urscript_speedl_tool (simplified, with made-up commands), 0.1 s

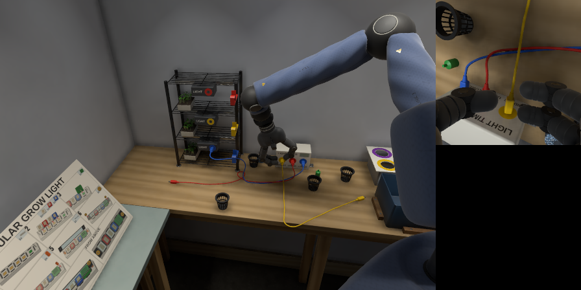R 231 738 983, 37 93 5, -93 36 8, 22, tips 0 -23 159, 15 22 160, -15 22 160. Base. Camera 820, -3 55 84, 100 5 0

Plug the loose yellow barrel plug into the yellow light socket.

speedl(in_tool([0.106, -0.200, 0.010, -0.20, 0.24, 0.88]), a=5)
rq_move(218)
set_thumb([0.000, 0.000, 0.000])
set_index([0.000, 0.000, 0.000])
set_middle([0.000, 0.000, 0.000])
set_base([0.000, 0.000, 0.00])
